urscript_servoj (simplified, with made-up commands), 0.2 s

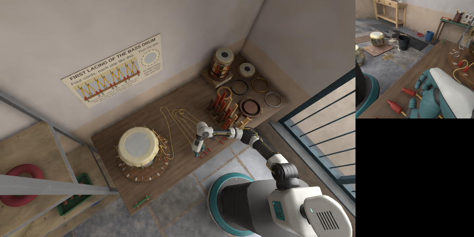R joints 16 53 87 96 -87 -38, 412 -389 33, -30 29 -91, 69 73 0, 13, tips 17 27 107, 18 67 108, 6 43 74, -10 40 66, -21 39 59. Torso joints 248. Base. Camera 648 -116 1405, -5 -38 -92, -100 6 3
servoj([0.2811, 0.9337, 1.5259, 1.6689, -1.5220, -0.6704])
rq_move(220)
set_thumb([0.017, 0.027, 0.107])
set_index([0.018, 0.067, 0.108])
set_middle([0.006, 0.043, 0.074])
set_ring([-0.010, 0.040, 0.066])
set_little([-0.021, 0.039, 0.059])
set_torso([0.248])
set_base([0.000, 0.000, 0.0000])

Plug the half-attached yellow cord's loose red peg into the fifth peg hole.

servoj([0.2835, 0.9296, 1.5244, 1.6628, -1.5238, -0.6706])
set_index([0.018, 0.066, 0.108])
set_base([0.000, 0.000, -0.0003])
